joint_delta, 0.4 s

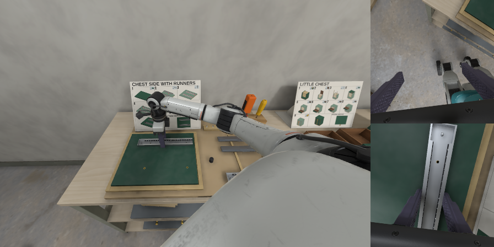R joints 61 31 -61 70 -117 93 -20, 560 -239 836, 0 0 -100, 80 -61 0, 45. L joints 120 58 -84 120 -59 108 -112, 330 240 1146, 0 0 -100, 0 -100 0, 128. Torso joints 384. Base. Head -39 41. Camera 136 -53 1361, 59 -47 -66, -63 -78 0

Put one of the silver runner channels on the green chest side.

R500501500501500500499513 B500500500
